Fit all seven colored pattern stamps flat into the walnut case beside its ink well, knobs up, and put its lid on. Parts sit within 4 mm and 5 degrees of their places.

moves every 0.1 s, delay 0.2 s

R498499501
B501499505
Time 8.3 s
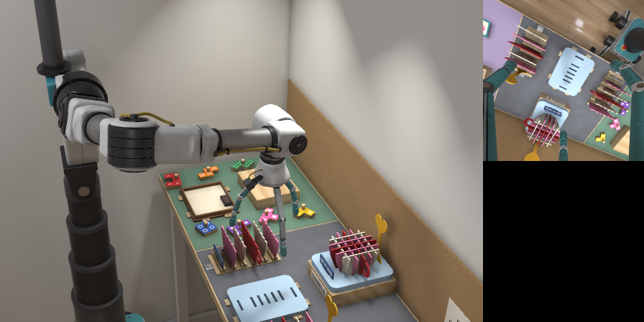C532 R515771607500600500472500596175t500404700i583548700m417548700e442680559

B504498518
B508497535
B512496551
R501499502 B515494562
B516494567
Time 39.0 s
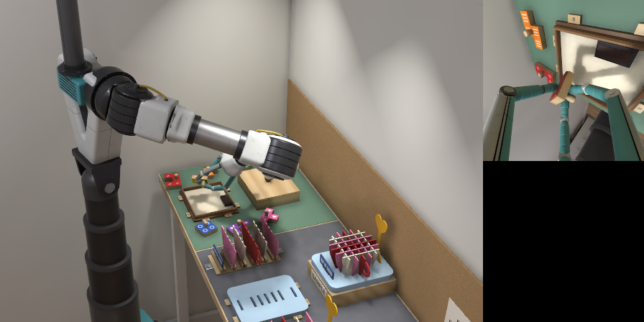C532 R467826743439568540475531408012t500483699i508507697m493507697e519736635

R497498501468542521500
R497498501469542521500e505480506
R496499501469542521500
R497499501469542521500e503486504
R497499501470542522500e501494499
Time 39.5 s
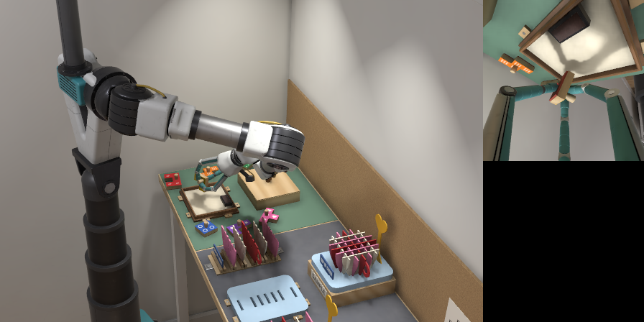C532 R466826743443570544427481435012t500483699i508507697m493507697e521730636

R497499501470543522500
R496499500471542523500e500498497
R496499501473541522500i497492498m503492498e500498496
R497503501476538520500e499503495
R497505500478534518500e499504496
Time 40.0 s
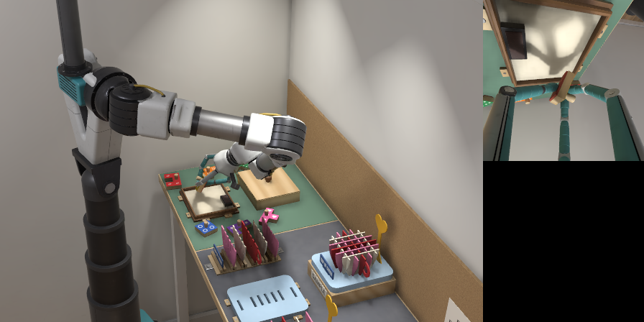C532 R466826744448572546418443496012t500483699i508507697m493507697e522725639

R497509501482528515500
R497512501486522513500
R498514501490516509500
R498513501493511506500
R498510500496507504500
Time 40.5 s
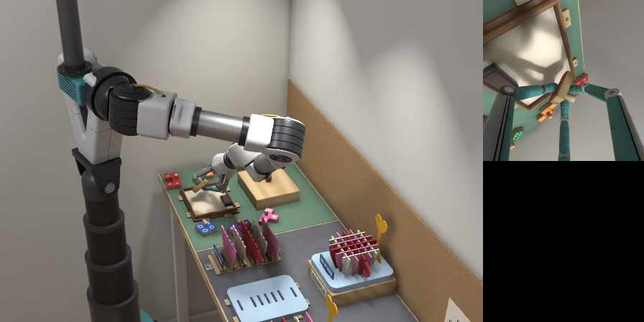C532 R465830744451572548441432542012t500483699i508507697m493507697e522726639

R498507500
R499504500m502491498
hold
hold
hold
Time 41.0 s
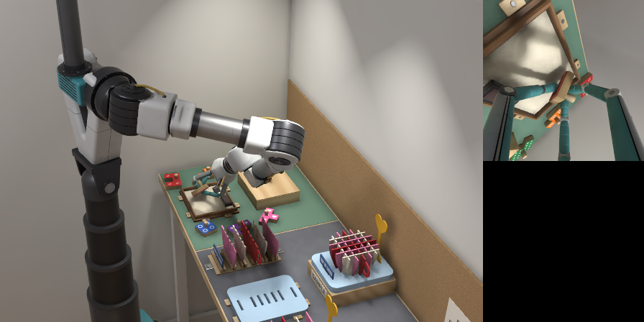C532 R465833744451572549448431550012t500482699i508506697m492506697e522728640

hold
R498501500
R498503500i498492498
R498504500
R499504500
R499503500
R499502500
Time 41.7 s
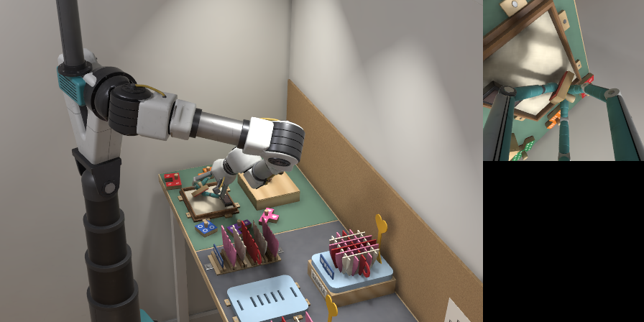C532 R465834744451572549448431550012t500482699i508506697m492506697e522729640

hold
hold
hold
Rt500509497i499494498m501494498
Rt500503499i500498499m500498499
Rt500499500i501500500m499500500
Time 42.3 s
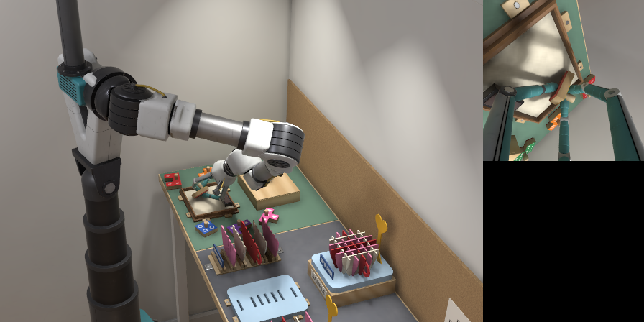C532 R465835744451572549448431550012t500482699i508506697m492506697e521730640

Rt500499500i501501500m499501500
Rt500499500i502501501m498501501
Rt500498500i503501501m497501501
Rt500495500i508504501m493504501
Rt500495500i509504501m491504501
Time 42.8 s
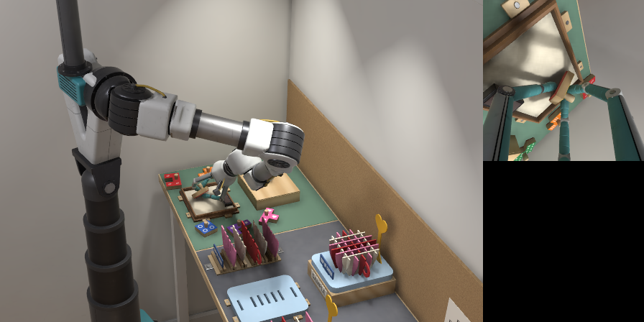C532 R465835744451572549448431550016t500480699i509507697m491507697e521730640

Ri508503501m492503501
Rm495502501
Rm497501501
R501499498i502501501
R504499496
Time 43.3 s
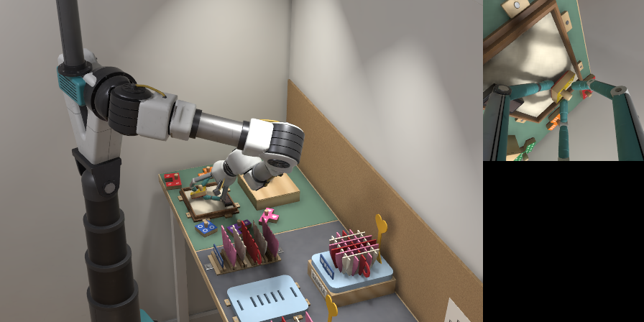C532 R465835744451572549448431550035t500474699i520511699m480512699e521730640

R507499492
R509498490
R510498488
R511498488
R511498488
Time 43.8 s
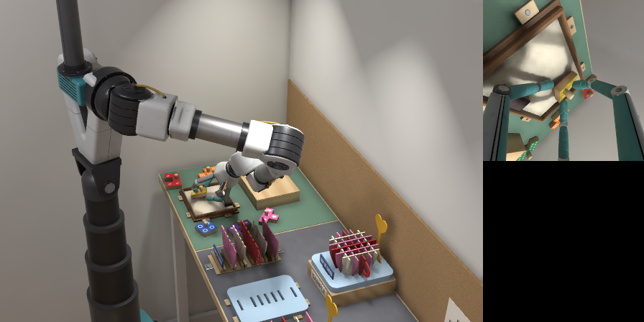C532 R468835742451572549448431550036t500474699i521512700m480512700e521730637

R510497490499499499500t500502500
R508491493498495497500e501491495
R505485497496490495500t500501500e504485506
R502483501494483492500e506482520
R499484503492477489500e507482532
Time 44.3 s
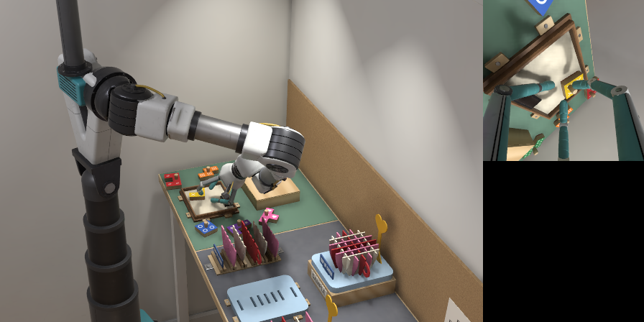C532 R472834737451573547446432549035t500476699i521512700m480512700e521729632

R498487505491474487500e506484540
R497489506491473485500e505482547
R497490506492472484500
R495491506493472483500
R495492505494472483500e499480547
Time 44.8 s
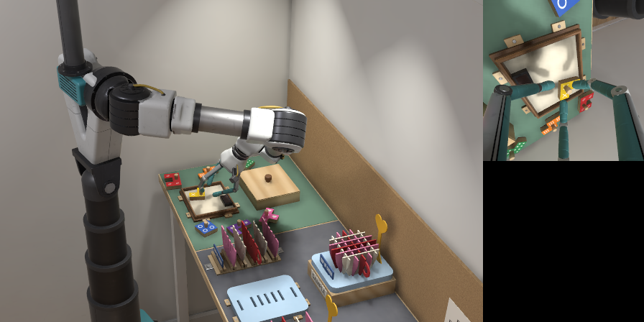C532 R472830737452584525423446535035t500476699i521512700m480512700e523722644

R494492505495472482500t500503500i497498500m502498500e497482544
R494493505497472482500t500505500i495497500m504497500
R493493505499472482500t500505500
R493494505500472483500t500503499i496498499m504498499
R492494504501472483500t500507498i491495497m509495497
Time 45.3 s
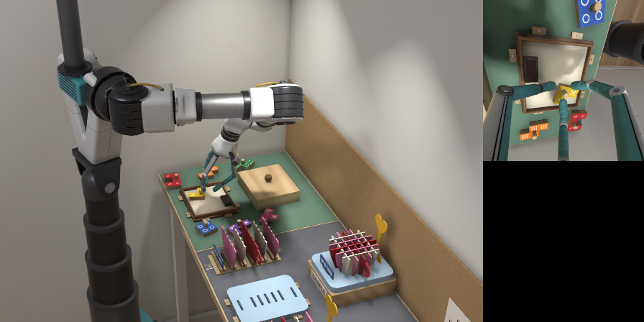C532 R472828738468595503406468505028t500480699i518510700m482510700e523714663

R492495504502472483500t500501500i499500500m501500500
R491496504504472483500t500499501i502501501m498501501
R491498504504474485500
R491500504504478487500
R493500503503485491500
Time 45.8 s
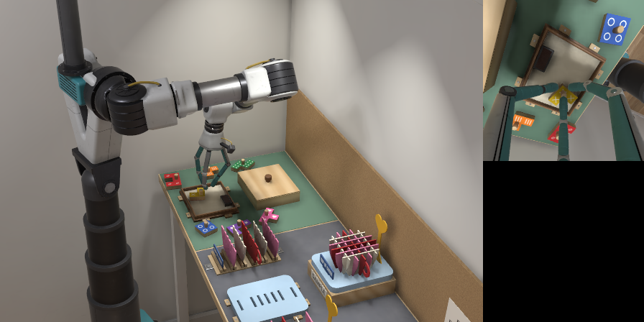C532 R471826739490599498406490469021t500482699i515509699m485508699e519705679

hold
hold
hold
hold
R492497504500496499500
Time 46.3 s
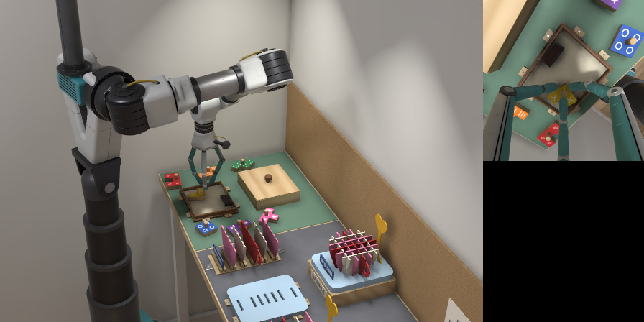C532 R470827740500600500412500453023t500482699i515509699m485509699e516701686

R487495507499493499500
R484499509499491498500
R485504508499492498500
R489506505
R493504503499497499500
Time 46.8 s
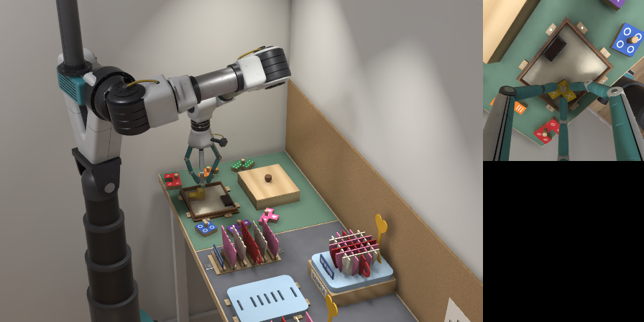C532 R467826742501600499415501447023t500482699i515509699m485509699e515701690

Re498499504
hold
hold
hold
R500508500501500501500
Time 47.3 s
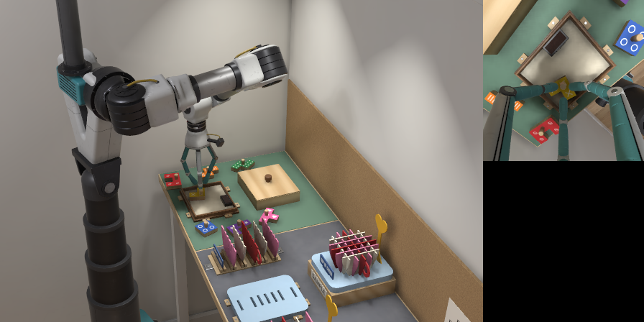C532 R465828743502600499417501444023t500482699i515509699m484509699e513701694

R501515500t500502500i499499500m501499500
R501520500501500502500t500504499i495497499m505497499
R500519500t500501500i499499500m502499500
R499514500t500504500i496498500m504498500
Rt500503501m503499501
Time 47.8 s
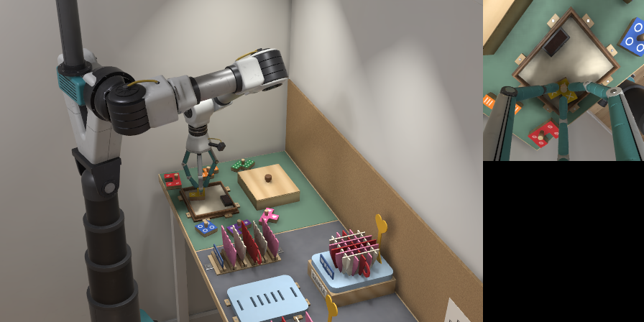C532 R465832743501600499417500444017t500485699i513507699m487507699e513704693

R498503500t500504500i496498500m504498500
hold
Rt500506498i493496497m507496497
Rt500510497i488493495m512493495
Rt500510496i487492494m513492494
hold
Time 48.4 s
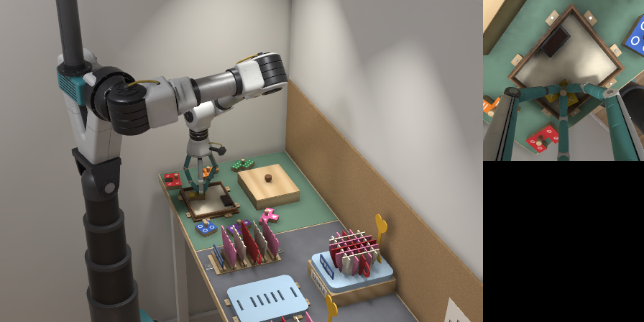C532 R465835743500600500417500444009t500489699i509505699m491505699e513707693

R499497500i488493495
R499488500500501500500
R501477499500504500500
R506472494500515500500
R512473488500527500500e508481478
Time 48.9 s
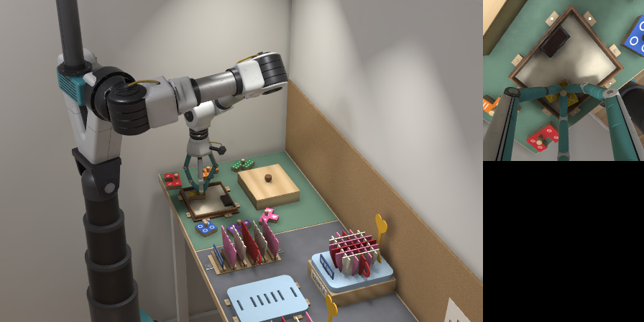C532 R465833743500600500417500445008t500490698i509505699m491505699e514707693

R517481483499537500500e510484474
R519488480499543500500e513497467
R520494479499546500500e516509460
R521497478500548500500
R521499478500548500500
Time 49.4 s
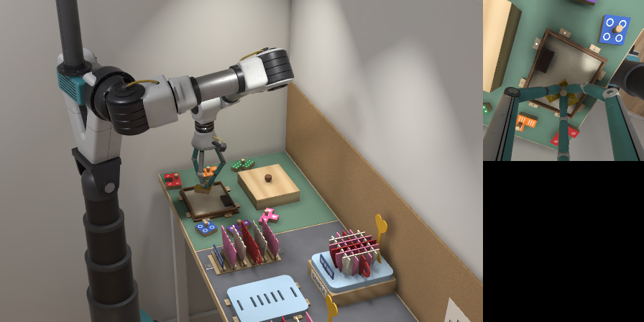C532 R470826738500600499403500475008t500490698i509505699m491505699e517700685

R521499479500548499500
R519500480499545500500e509510464
R518501482499542500500e509517461
R514505485499534500500
R510509489500525499500
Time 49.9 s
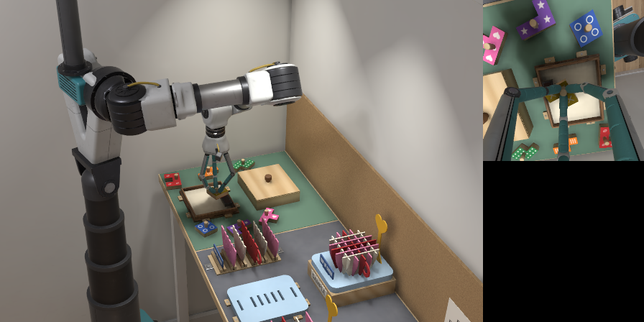C532 R479825729500600499410500543008t500490698i509505699m491505699e521704670

R505509494500515499500
R502505498
hold
hold
hold
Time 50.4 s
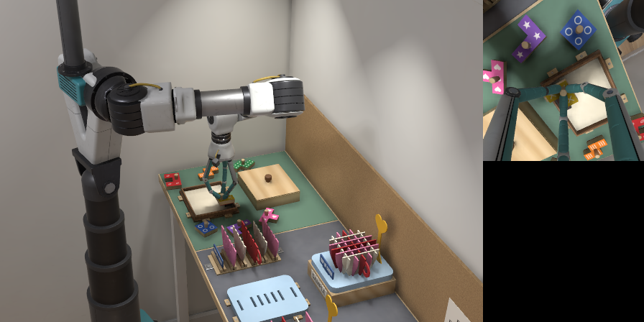C532 R483828726500600499425500566008t500490698i509505699m491505699e523709663

hold
R498501501
R498502501
R498504501
R498506500
R498507500
R498507500
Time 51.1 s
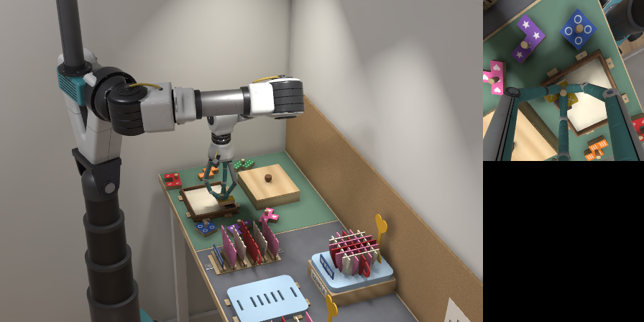C532 R483829726500600499425500566008t500490698i509505699m491505699e523710663

R499507500
R499507500
R499507500e500511496
R498507500e501513493
R498507500e501514492
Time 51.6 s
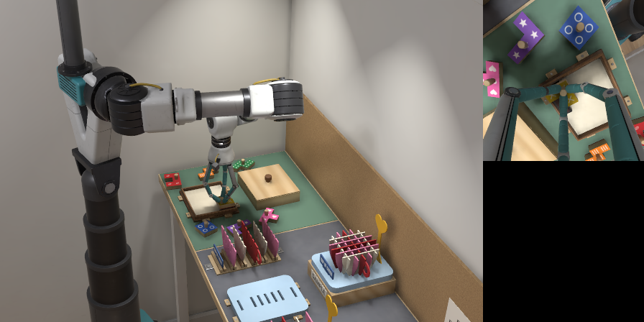C532 R483832726500600499425500566008t500490698i509505699m491505699e523712664

R499506500e500514493
R499505500
hold
hold
hold
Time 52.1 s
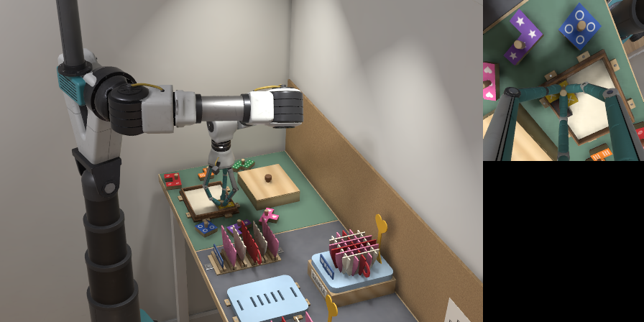C532 R483835726500600499425500566008t500490698i509505699m491505699e523716662

Rt500507498i490494496m509494496
Rt500503499i496498499m504498499
Rt500499500i501500500m499500500
Rt500499500i501501500m499501500
R499499500i499500500m501500500
R499491500i500500499m500500499
R499481499t500497500i503501500m497501500
R504474490500498500500t500495500i504502500m496502500
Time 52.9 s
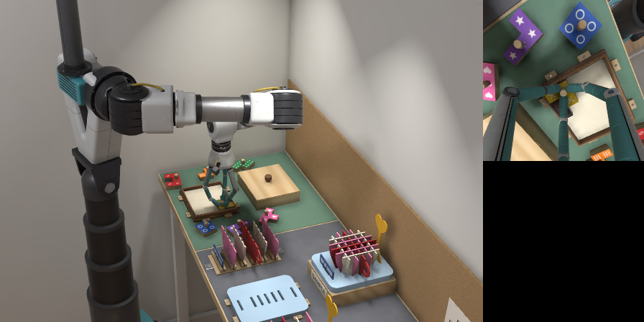C532 R483835726500600499425500566011t500488699i510506699m490506699e523717662

R511472479500496500500t500496500m496502500
R520479464501493500500i502501500m497502500e503482448
R526487453501490500500t500499500i502501500e501483437
R528495449501489500500t500499501m499501501
R527499452500490500500i501501501e495497435
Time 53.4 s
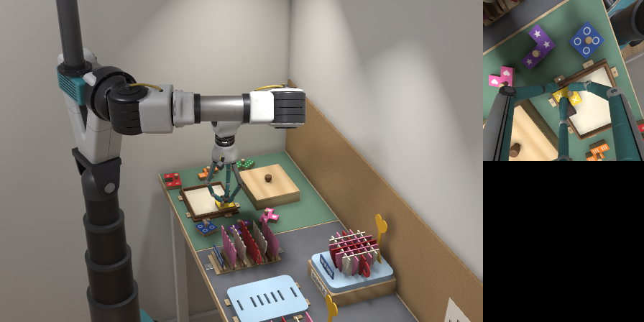C532 R486828721500600499423500564020t500483699i514508699m486508699e524712654

R520507463500492499500e493511448
R513512476e494516466
R506512487
hold
hold
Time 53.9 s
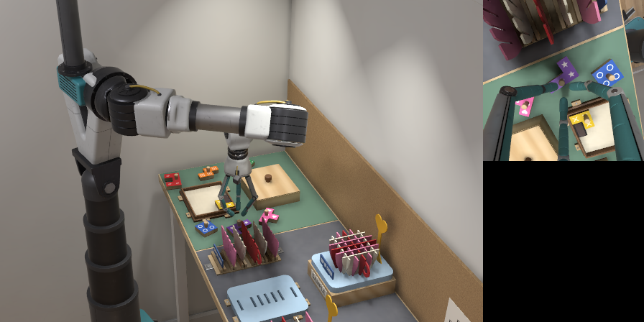C532 R496829703500600501416500554023t500482700i516509700m484509700e522711632

hold
hold
R499507501
R499514501t500501500i499499500m501499500
R499518501t500505498i494496498m506496498
R498517500t500503500i498499500m502499500
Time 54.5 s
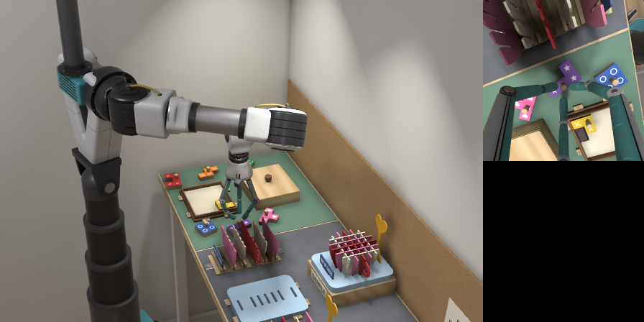C532 R496831702500600500415500553023t500482700i516509700m484509700e522713630

R498512500t500504500i496498500m504498500
R499507500t500503501i497498501m502499501
Rt500504500m504498500
Rt500504499i495497498m505497498
Rt500507497i490494496m509494496
